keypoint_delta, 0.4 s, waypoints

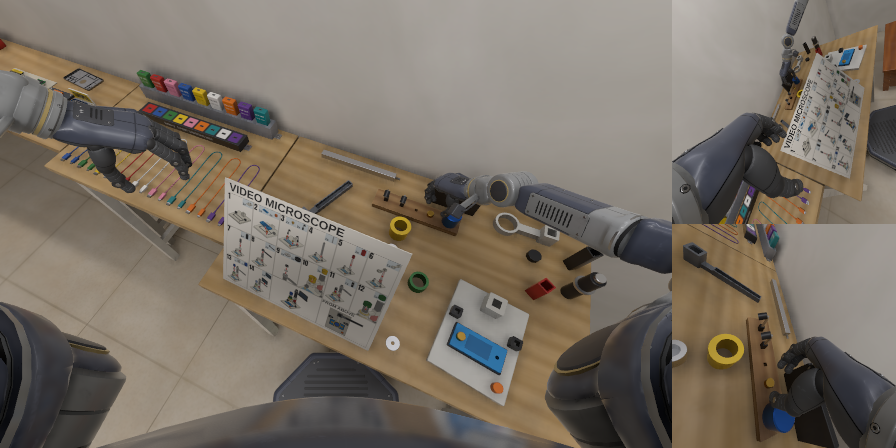R 277 680 442, 1 100 2, -50 -1 86, 36, tips 16 21 125, 24 72 125, 7 72 125, -10 40 66, -21 39 59. L -291 381 301, 0 100 0, -93 0 -36, 70, tips 15 -5 125, 21 -89 126, 4 -89 125, -12 -90 122, -27 -89 109. Base. Head 0 60. Camera 773, 0 87 49, 100 0 0

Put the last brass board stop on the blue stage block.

R499520513495501505505500500t500500500r500500500l500500499 L500500500495500498504500501t500500500i500501500r500500500l500500500 B500500500 E501500
